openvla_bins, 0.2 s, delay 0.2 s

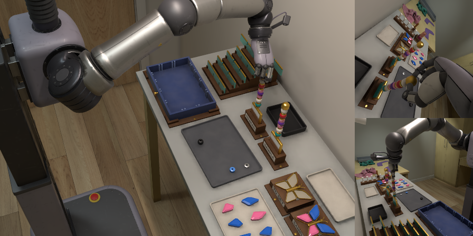R 243 -116 1277, 0 66 75, 10 74 -66, 8, tips 14 24 90, 15 53 91, 6 37 54, -8 34 49. Base. Camera 1088, 0 -67 -75

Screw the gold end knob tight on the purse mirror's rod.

128 128 128 128 87 82 48 128 126 129 128 130 128 128 128 128 128 128 128 128 128 128
